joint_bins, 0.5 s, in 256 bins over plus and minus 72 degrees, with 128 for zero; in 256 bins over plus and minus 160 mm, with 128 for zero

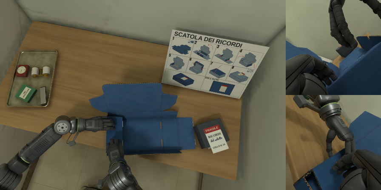R joints 42 37 -48 116 43 -73 22, 505 -79 886, 6 4 -100, 81 58 7, 70, tips 13 -2 104, 17 81 106, 4 81 105, -11 82 102, -23 82 89. L joints 45 20 -45 71 95 -46 -59, 600 -11 850, 18 -49 -85, -29 80 -52, 29, tips 13 -24 103, 17 -65 105, 3 -67 105, -10 -67 102, -23 -61 92. Torso joints 681. Base. Camera 495 -219 1769, 32 10 -94, 27 -96 -1

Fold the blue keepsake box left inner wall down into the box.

128 128 128 127 128 128 127 222 128 128 128 128 128 128 128 128 128 128 128 128 128 128 128 129 127 127 124 127 127 128 53 128 128 128 128 129 127 128 128 128 128 128 128 128 128 128 128 128 128 128
